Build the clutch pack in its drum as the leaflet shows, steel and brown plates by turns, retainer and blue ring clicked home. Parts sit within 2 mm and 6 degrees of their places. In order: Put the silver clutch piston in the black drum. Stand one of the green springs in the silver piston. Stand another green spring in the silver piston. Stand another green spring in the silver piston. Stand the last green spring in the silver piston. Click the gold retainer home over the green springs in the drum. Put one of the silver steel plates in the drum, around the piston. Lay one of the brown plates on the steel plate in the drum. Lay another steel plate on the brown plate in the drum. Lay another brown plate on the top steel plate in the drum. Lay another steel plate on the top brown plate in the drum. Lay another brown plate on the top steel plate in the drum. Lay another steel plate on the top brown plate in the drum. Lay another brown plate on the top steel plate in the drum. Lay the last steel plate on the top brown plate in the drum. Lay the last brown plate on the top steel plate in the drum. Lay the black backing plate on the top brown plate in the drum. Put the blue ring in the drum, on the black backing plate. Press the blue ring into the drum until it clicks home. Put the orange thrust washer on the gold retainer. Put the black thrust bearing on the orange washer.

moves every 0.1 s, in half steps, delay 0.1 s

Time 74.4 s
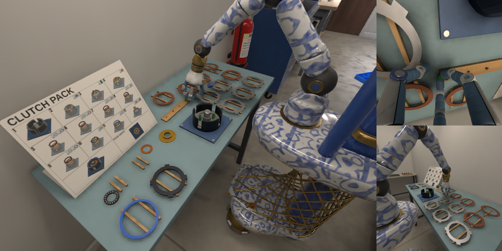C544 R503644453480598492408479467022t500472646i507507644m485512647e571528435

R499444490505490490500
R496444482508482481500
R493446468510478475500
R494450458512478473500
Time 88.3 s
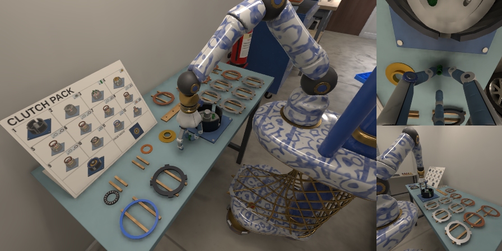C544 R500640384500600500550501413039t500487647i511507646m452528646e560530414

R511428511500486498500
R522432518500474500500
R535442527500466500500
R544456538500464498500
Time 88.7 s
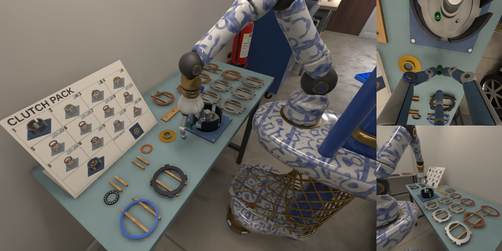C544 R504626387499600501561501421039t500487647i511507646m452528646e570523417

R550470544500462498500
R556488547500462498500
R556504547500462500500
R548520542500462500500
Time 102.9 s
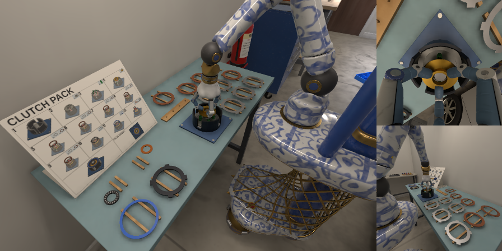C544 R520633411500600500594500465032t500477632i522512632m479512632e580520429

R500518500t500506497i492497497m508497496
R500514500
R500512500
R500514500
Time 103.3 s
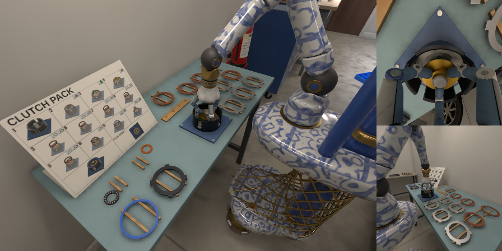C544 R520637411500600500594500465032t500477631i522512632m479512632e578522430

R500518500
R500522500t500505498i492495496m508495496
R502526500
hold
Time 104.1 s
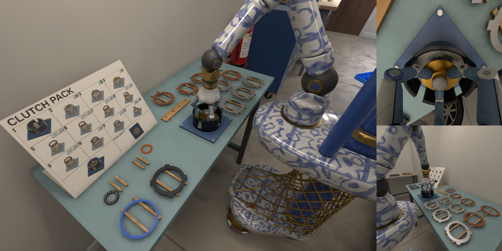C544 R520638411500600500594500465032t500477630i522512630m479513630e578522430

R500492500
R500492500
hold
hold
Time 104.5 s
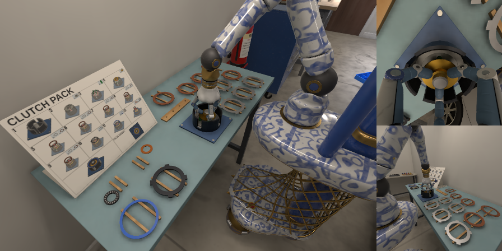C544 R520637411500600500594500465032t500477632i522512632m479512632e578521430

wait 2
R500498500t500502499i495498498m504498498
R500500500t500500499i499500500m501500500
Rt500499500i501500500m499500500
R500496500t500498500i501501500m499501500
R500492500t500498500i502501499m498501499
R500486500t500497500i502501499m498501499
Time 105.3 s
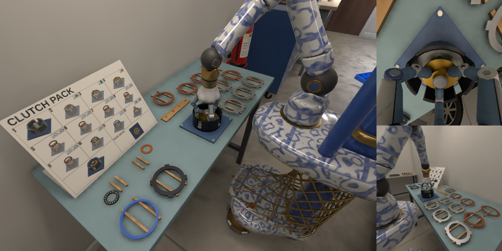C544 R520636411500600500594500465036t500475632i524513632m477513632e579521430

R502480500t500496500i503501500m497501500
R502476500t500496501i501501501
R500468500m498501501
R500462500
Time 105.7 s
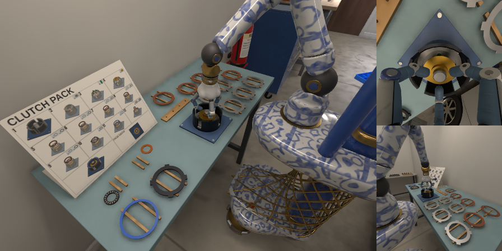C544 R520631411500600500594500465043t500471632i526515632m475514632e582519429

R500462500t500499500
R500468500
R500482500
R500494500
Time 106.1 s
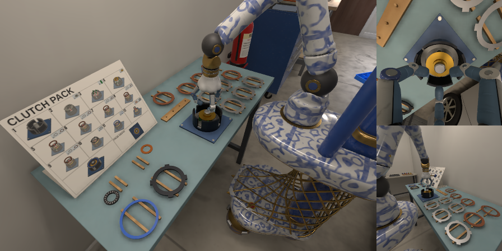C544 R520625411500600500594500465044t500470632i526515632m474515632e586517427

Ri501500500
hold
Rt500499501i501501501
Rt500489505i509506506m491505506
Rt500464510i532519512m468519512
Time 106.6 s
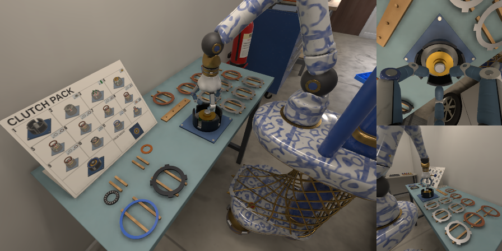C544 R520625411500600500594500465048t500467634i528516634m473516634e586517427

Rt500440503i555532503m444532504
Rt500437491i557533491m442534491
Ri539523485m460523485
Rt500478488i520511487m480511487
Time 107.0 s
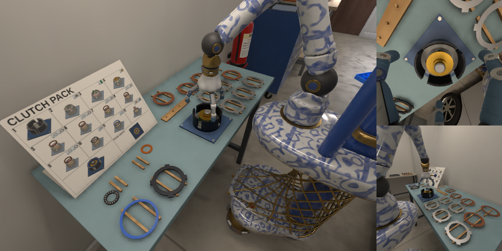C544 R520625411500600500594500465142t500399633i588551635m411551635e586517427

Rm493504494
hold
R500498502t500502501i497498502m502499501
R501494516500506502500t500509507i491495506m508495505
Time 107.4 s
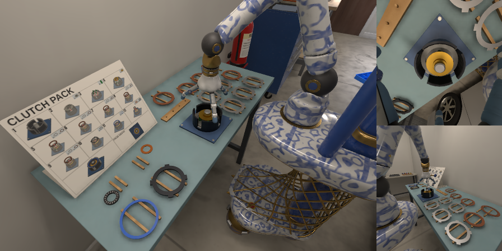C544 R520625411500600500594500465142t500391628i594554630m405555629e586517427

R505490532500516502500t500512509i488494508m511494507
R509490551500526502500t500512510i489494509m511494508
R510492563502532502500t500511508i490494508m510494508
R510496573502534502500t500510507i496497503m509495507
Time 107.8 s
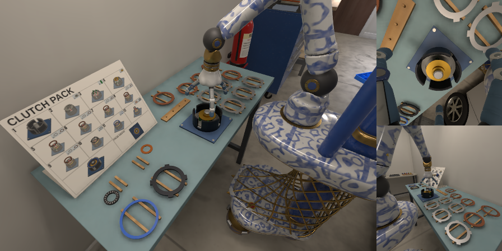C544 R521623421499600501587502450142t500406639i581547639m417548638e590516427

R511500579502536502500t500504503i495497504m504497504
R511502581502536504500t500502502m504498503
R511504579504536504500t500498498i499500500m501500500
R511506579504536502500t500510504i486492506m515491507
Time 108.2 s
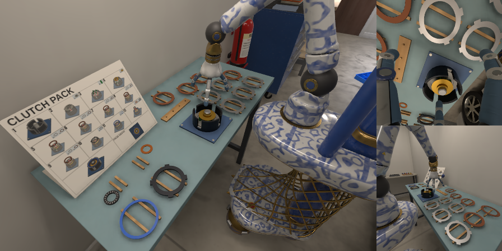C544 R524623438497600503570504429142t500410642i577545643m423544643e592515430

R511510579504536502500t500502501i499499501m501499501
R511514579504534502500t500507503i489494505m510494504
R511516577504534502500t500498500i504502499m495503498
R509520578504536502500t500497499i504502498m495503497
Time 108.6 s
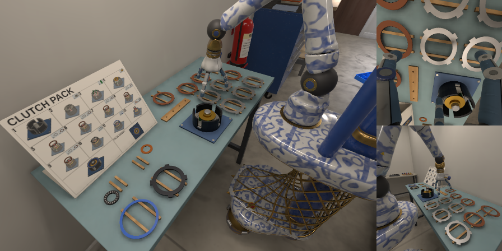C544 R526626454497600505549506413142t500416645i570540646m431540646e592517434

R510526573504536502500m493504497
R510534563504536502500t500498499
R506538550506534501500
R503536532506526499500
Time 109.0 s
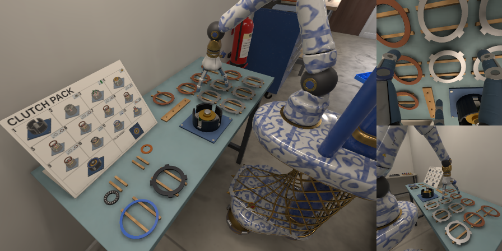C544 R528633468498600509525509404142t500412643i576543644m424544643e589521440

R501530516504518500500
R503518506502510502500
hold
R500500500500500500500
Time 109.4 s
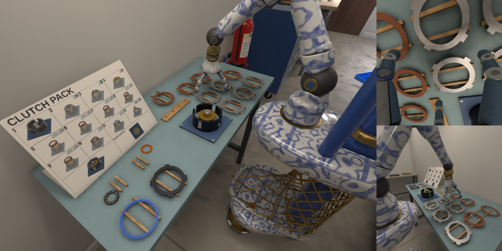C544 R528637471498599510516511402142t500412643i576543644m424544643e587522441

hold
hold
hold
R492502495
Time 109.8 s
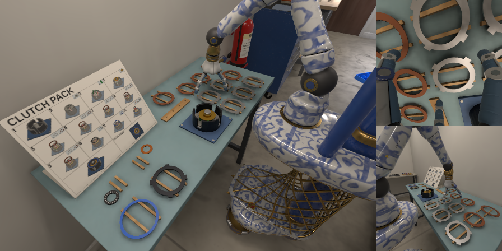C544 R528637470498599510516510402142t500412643i576543644m424544643e586523441

R485508489500498500500
R489514491
R498518498
R500526500
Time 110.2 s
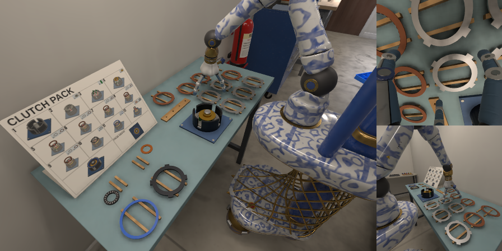C544 R526640469498599510517510402142t500412643i576543644m424544643e584524442

R500530500
R500526500
R500516500
R500506500
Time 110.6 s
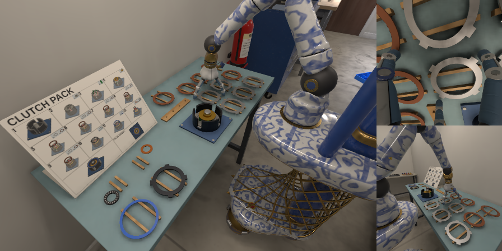C544 R526645469498599510517510402142t500412643i576543643m424544643e582526444

hold
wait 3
Ri490495503m510494503
hold
hold
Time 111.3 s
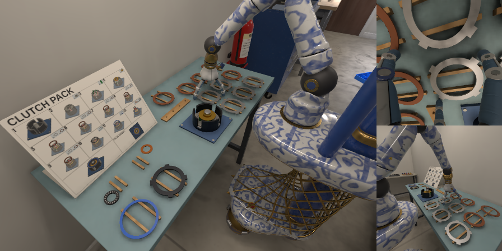C544 R526645469498599510517510402142t500412643i572541645m428541645e581526444

Ri493496502m505498501
Ri491496503m508498502
Ri488495503m511498503
Ri486496504m513497504
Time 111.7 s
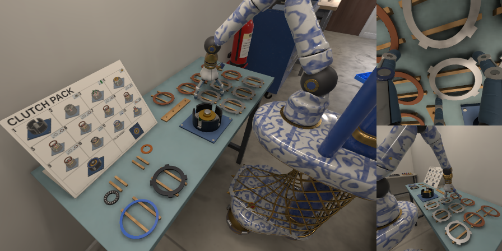C544 R526645469498599510517510402142t500412643i569538646m431539645e581526444

Ri484497504m516497505
Ri482498504m519497505
Ri481499504m522497505
hold
hold
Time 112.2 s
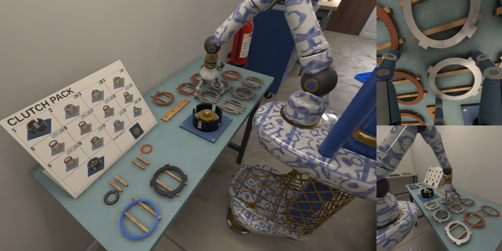C544 R526645469498599510517510402142t500412643i568538646m432539647e582526444

R500474498500502500500
R499446494500508500500
R500424476500518500500
R500416456500528500500
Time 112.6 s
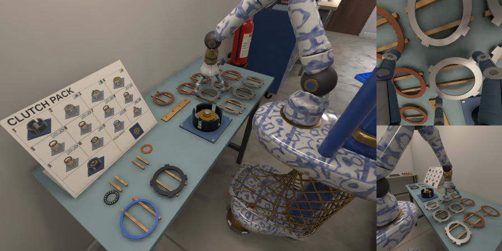C544 R526636467499599510511510401142t500412643i569539646m432538647e585522439

R498424434500536500500
R499436416498540500500
R499454402498540498500
R499470396498540498500
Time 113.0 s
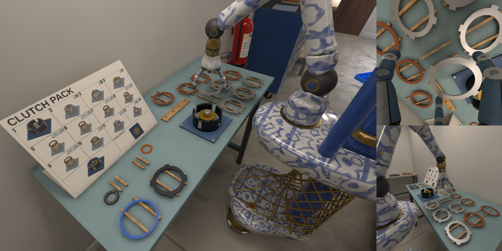C544 R526622451501599511483511402142t500412643i569539646m432538647e590515426

R499484394498538498500
R499496394496538500500
R501512396496540500500
R502526405498538498500
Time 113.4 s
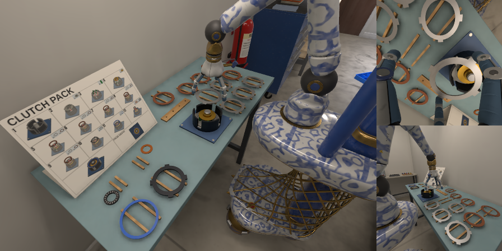C544 R526621428504600509456510411142t500412643i569539646m432538647e590513418

R500534432498530498500
R498536460498522500500
R501524484498512500500
hold
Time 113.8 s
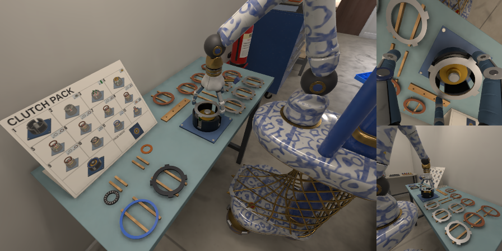C544 R526628418506599508441510420142t500412643i569539646m432538647e586515417

R500500500
hold
hold
hold
hold
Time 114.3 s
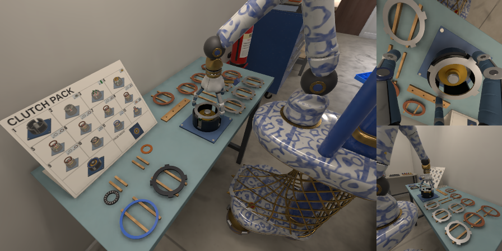C544 R526628418506600508441510420142t500412643i569539646m432538647e585515417

R498500502500498500500
R498504502500496500500
R498508502
R500514500
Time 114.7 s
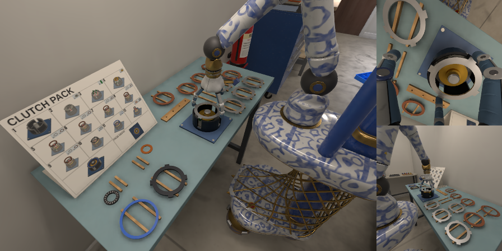C544 R526629419506600508443510419142t500412643i569539646m432538647e585515418

R500524500
R500534500
R500538500
R500536500
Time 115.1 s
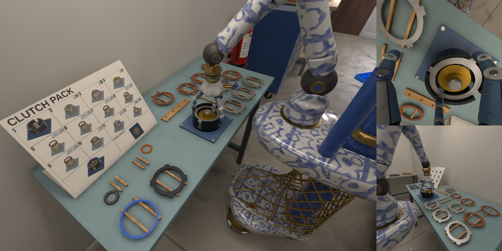C544 R526636419506600508443510419142t500412643i569539646m432538647e580518419

R500528500
R500518500i496499501m502500500
Ri494499501m503500499
Ri491499501m504500499
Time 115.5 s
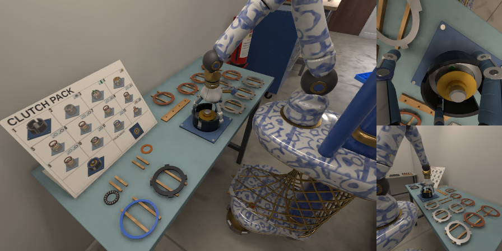C544 R526640419506600508443510419142t500412643i570538646m431538646e578519420

Ri487499502m507500500
Ri485499502m510500501
R500500500i489498503m508499502
Ri497500501m503500501
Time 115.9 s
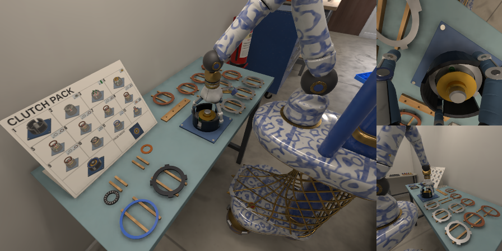C544 R526640419506600508443510419142t500412643i568538645m431538644e578519420

R498502500i501500500m499500500
R498500500t500498499i502501500m499501500
R500496500t500497499m498501500
R500492500t500497498i502502500m498502500
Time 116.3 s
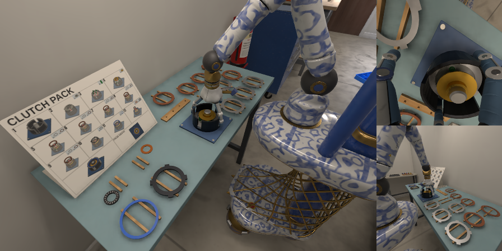C544 R526640419506600508443510419142t500411643i571538645m430539644e578519420

R500486500t500496498i505504499m495504500
R500466500t500498498i507506497m494505498
R500446500t500501501i506506497
R500434500t500504502i502504498m499501499
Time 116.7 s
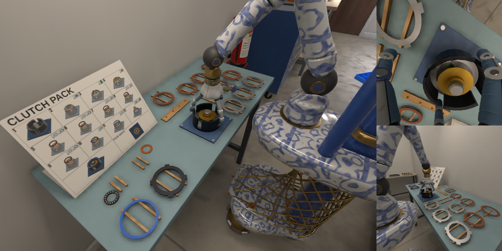C544 R526633419506600508443510419142t500408641i578544643m424544643e582517418

R496434502i499500500
R481452518500502500500
R461474536500506500500t500501501
R438490554500510498500
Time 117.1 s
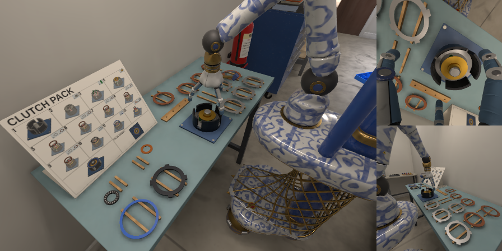C544 R522623422505600508441509420142t500412643i577544643m424544643e585515418

R426496567500510500500
R420500573500510500500
R418504575502512500500
R416508574502512502500
